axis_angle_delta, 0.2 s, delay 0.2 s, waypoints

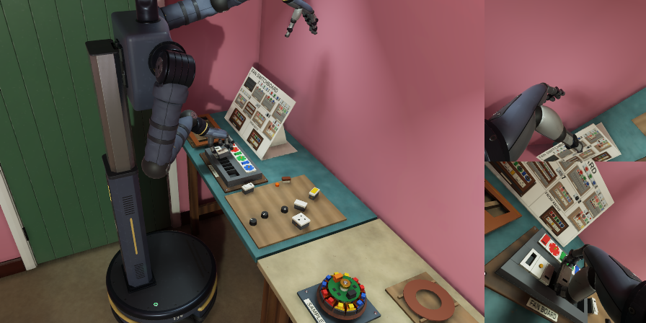R 308 -19 878, 17 -21 -96, 99 5 16, 36, tips 16 21 124, 24 72 125, 6 73 125, -11 43 56, -22 42 51. L 607 -65 1371, 0 0 -100, -100 0 0, 96, tips 15 12 123, 21 -106 124, 4 -106 125, -13 -107 122, -28 -104 102. Base. Camera -242 -1384 1853, 35 74 -57, 91 -41 3

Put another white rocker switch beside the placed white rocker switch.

right position: 0.0 0.0 -0.2; rotation: -0.45 0.07 0.89 0.7; gripper: 2.1; thumb: 0.2 2.6 -0.7; index: -0.1 -1.3 -0.3; middle: -0.1 -1.2 -0.4; ring: 0.0 0.0 0.0; little: 0.1 -0.1 0.1
left position: 0.0 0.0 0.0
base: 0.0 0.0 0.0
